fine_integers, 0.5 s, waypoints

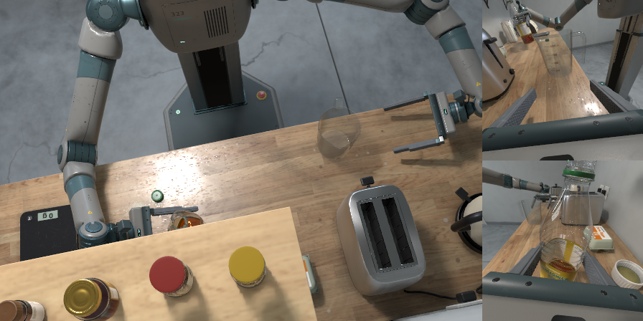R 671 -122 150, 0 93 -37, 99 -4 -12, 84. L 474 496 55, -8 -92 -37, -100 9 0, 128. Camera 976 14 1409, -35 1 -94, 19 98 -6
67148,-12209,14967,-15574,-13737,-9219,8360,47415,49558,5528,14079,-15354,9490,12800

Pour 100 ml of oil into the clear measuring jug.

58675,-3428,16967,-15143,-12697,-4452,7419,47470,49603,5594,14082,-15355,9489,12800
